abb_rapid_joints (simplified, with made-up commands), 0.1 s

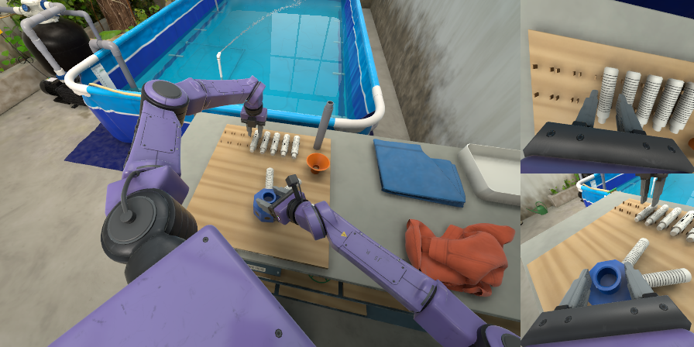R joints 65 0 84 88 51 32 -1, 356 292 99, 3 84 -54, 100 -4 0, 60. L joints 100 64 55 63 83 74 10, 546 568 70, 9 6 -99, 57 -82 0, 34. Torso joints 770. Base. Head 47 53. Camera 101 55 678, 41 44 -80, 73 -68 0
T_ROB_R: MoveAbsJ [64.8,-0.3,84.2,88.4,50.7,31.6,-0.8], v10, fine, tool0;
T_ROB_R: g_MoveTo 60.2;
T_ROB_L: MoveAbsJ [99.6,64.3,54.6,63.3,82.7,74.3,9.8], v10, fine, tool0;
T_ROB_L: g_MoveTo 34.3;
Set_torso [769.9];
Set_base [0.0,0.0,0.0];
Set_head [47.2,52.7];

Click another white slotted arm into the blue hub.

T_ROB_R: MoveAbsJ [64.9,-0.4,84.1,88.4,51.0,31.5,-1.0], v10, fine, tool0;
T_ROB_L: MoveAbsJ [99.6,64.4,54.6,63.4,82.6,74.2,9.9], v10, fine, tool0;
Set_head [47.1,52.6];
